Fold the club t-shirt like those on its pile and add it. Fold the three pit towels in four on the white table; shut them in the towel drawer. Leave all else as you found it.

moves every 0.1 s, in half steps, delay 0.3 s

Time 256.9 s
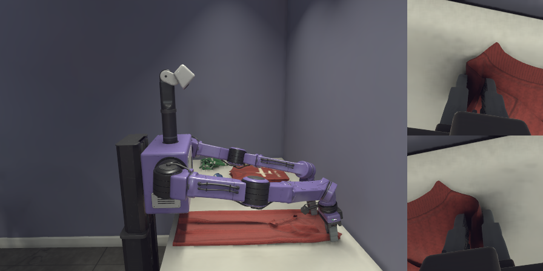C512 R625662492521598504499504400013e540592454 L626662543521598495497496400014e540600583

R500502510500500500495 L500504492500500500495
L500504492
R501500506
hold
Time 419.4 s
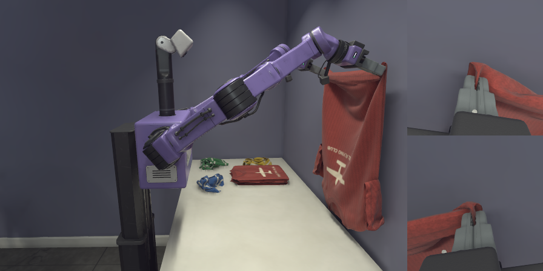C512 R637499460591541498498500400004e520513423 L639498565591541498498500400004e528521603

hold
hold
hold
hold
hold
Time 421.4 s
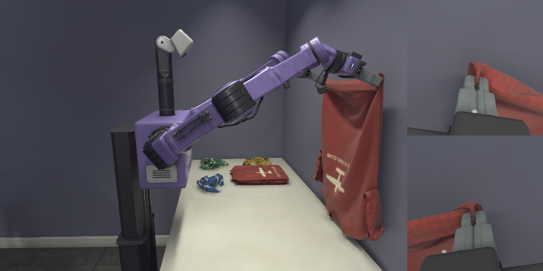C512 R634509460590543498498500400004e519515419 L636509565590543499498500400004e527525608

R426570501500500518500 L426570501500500518500
R424568502501500520500 L424570502501500520500
R426570501501500520500 L426570501501500520500
R427570503501500520500e474510467 L426570501501500520500
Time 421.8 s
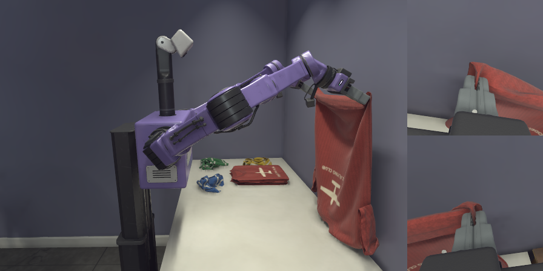C512 R625522460586551498498500400004e516518411 L627522565586551498498500400004e524529616

R424568502501500520500e476514467 L424568502501500520500
R424566502500500518500e474516467 L424566502500500518500e473518533
R422566502500500516500e474514469 L423566504500500518500e472520531
R424566502500502516500e473514472 L424566502500500518500
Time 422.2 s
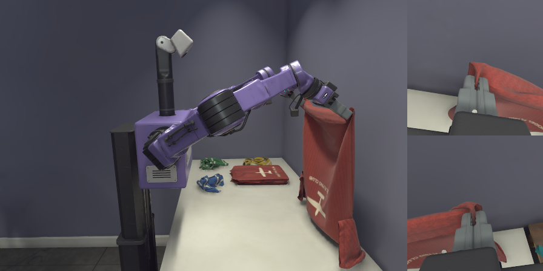C512 R613534460580560499498500400004e510519404 L615534565580560498498500400004e519531623

R424566502500502518500 L424568502500500518500
R424568502501500520500 L424568502500500518500
R424568502501500520500 L425568504501500520500
R424568502501500522500 L422568502501500522500
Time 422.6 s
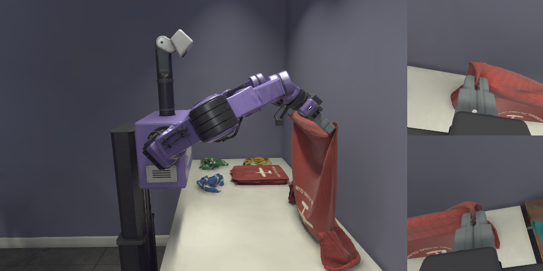C512 R602544460575566499498500400004e506522399 L604544566575566499498500400004e514534629

R424568502499500523500 L422568502501500522500
R422566502499500523500e483516481 L422568502501500522500
R422568502499500523500 L424566502499498523500
R422568502501500520500 L424566502499498523500
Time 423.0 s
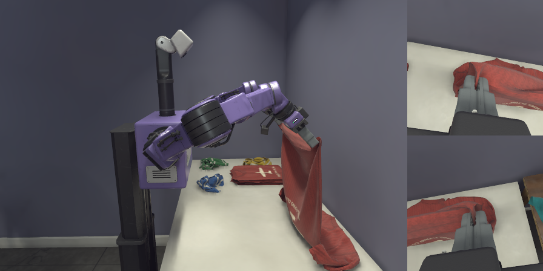C512 R587556461566575499498501400004e501524395 L589557566566575499498500400004e509537634

R424568502501500520500 L424566502501500522500
R426564501501500520500 L424566502501500520500e477522516
R438552500500500518500 L436554501500500516500
R453538501499500515500 L453540501501500512500
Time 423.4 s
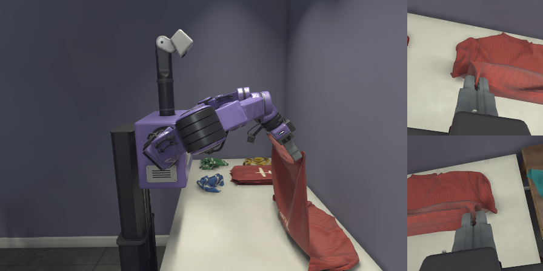C512 R575568461556583499498500400004e498527391 L577568566556583499498500400004e504539637

R473522500 L474522502500500508500
R488512501
hold
hold
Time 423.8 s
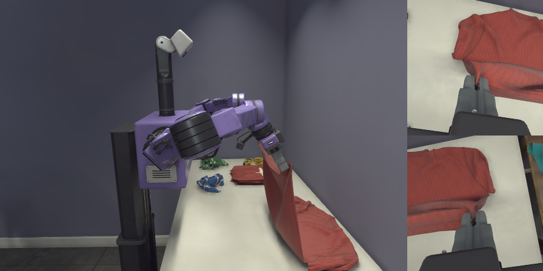C512 R565576461548588499498500400004e496529389 L567576567549587499498500400004e500542639

L500500500
hold
hold
hold
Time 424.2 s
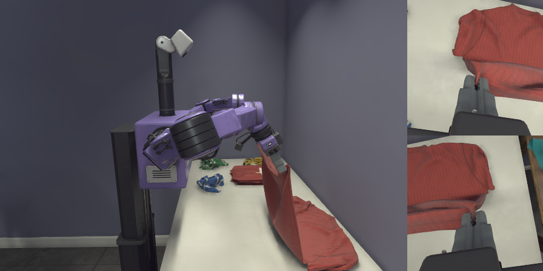C512 R564577461547588499498500400004e495530389 L566577567547588499498500400004e500542640

L502500500
hold
hold
L500500500
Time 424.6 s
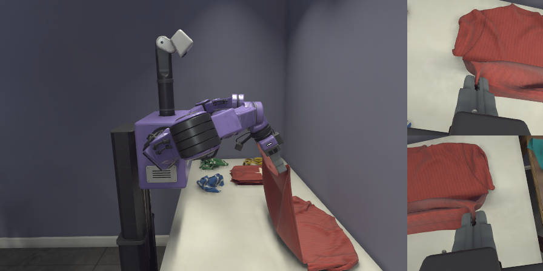C512 R564577461547588499498500400004e495530389 L566577567547588499498500400004e500542640

hold
hold
hold
hold
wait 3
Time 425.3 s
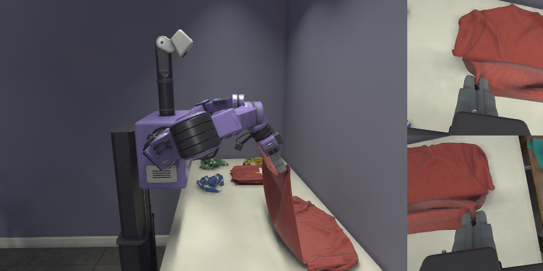C512 R564577461547588499498500400004e495530389 L566577566547588499498500400004e500542640

hold
R502500500
R504500499 L502500500 B499500500
R506500501 L506500501 B498500500
R506498501 L508500500 B496500500
R508498500 L508500500 B496500500
R510498500 L510498500 B495500500
R514500499 L512498499 B494500500
R516500498 L516500500 B493500500
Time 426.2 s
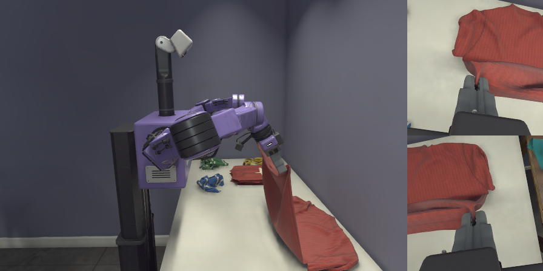C512 R564577461547588499498500400004e495529389 L566578567547588499498500400004e500542639

R518500498 L518500500 B493500500
R520498499 L520500499 B492500500
R522498499 L522500499 B491500500
R523500501 L525498500 B490500500
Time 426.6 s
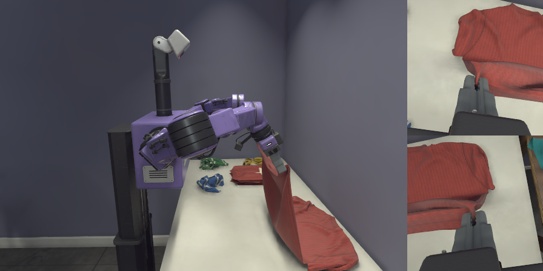C512 R564577461547588499498500400004e494529390 L566577566547588499498500400004e498542639

R525500500e516504506 L525498500 B489500500
R527500500 L527498500 B489500500
R529498499 L529500499 B488500500
R531500499 L531500499 B488500500
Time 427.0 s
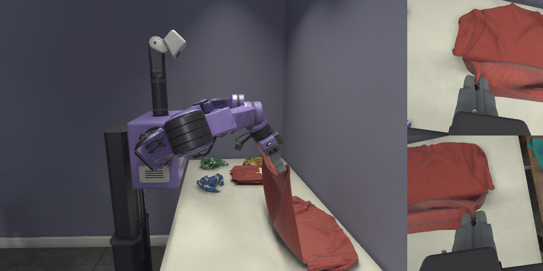C512 R564577461547588499498500400004e492528391 L566578566547588499498500400004e496541638

R533498498 L533500498 B487500500
R534498498 L534498498 B486500500
R537500499 L535498500e521504487 B486500500
R537500499 L535498500 B486500500
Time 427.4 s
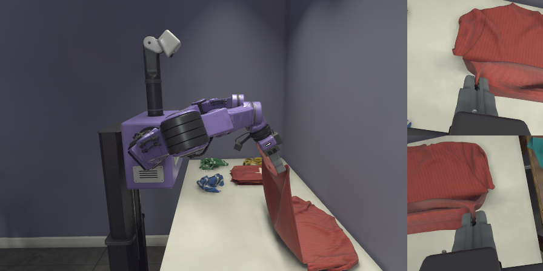C512 R563577461547588499498500400004e489529393 L565578567547588499498500400004e494541637

R539500499 L539500499 B485500500
R539500499 L541500500 B484500500
R539498499 L539500499 B484500500
R541498499 L539498499 B484500500
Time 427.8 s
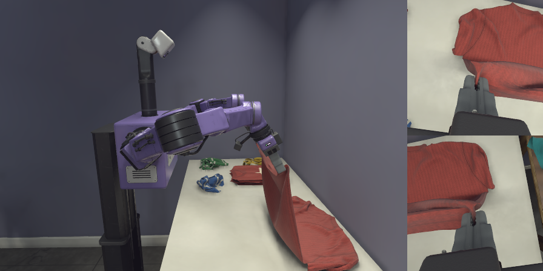C512 R563577461547588499498500400004e486528395 L565577566547588499498500400004e491541635

R543498498e522504515 L541498499 B483500500
R543500498e522506515 L543500500 B483500500
R543500498e523506517 L545500500 B483500500
R543498500e523502519 L545500500 B483500500
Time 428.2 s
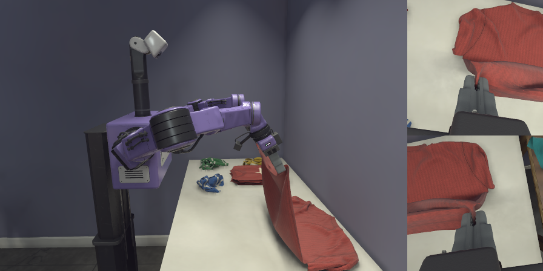C512 R563577461547588499498500400004e483527398 L565578566547588499498500400004e488541632

R545500500 L545498498 B482500500
R545500500 L543498498 B482500500
R543498498 L543498498 B483500500
R543498498 L543500500 B483500500
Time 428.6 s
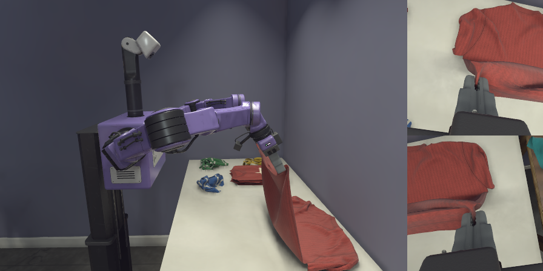C512 R563577461547588499498500400004e479528401 L565578567547588499498500400004e484540629

R545500500 L545500500e525504476 B483500500
R545500500 L545500500e525508476 B483500500
R545498500 L545498500 B483500500
R543500498 L543500500 B483500500
